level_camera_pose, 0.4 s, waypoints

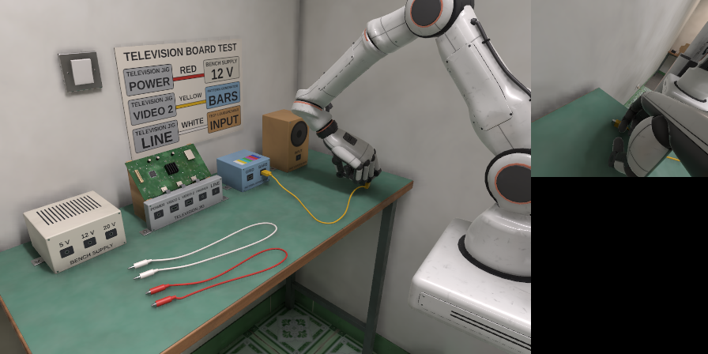R 281 493 1058, 12 97 23, 88 0 -47, 3, tips 24 49 154, 25 85 156, 9 62 104, -14 57 93, -30 56 84. Base. Camera 508, 0 41 91, 100 0 0
R570623514512597523588500453003t500500500i500500500m500500500r500500500l500500500 B500500500

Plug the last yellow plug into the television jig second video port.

R573623513512597523588501452003t500500501i500499501m500500502r500500501l501500501
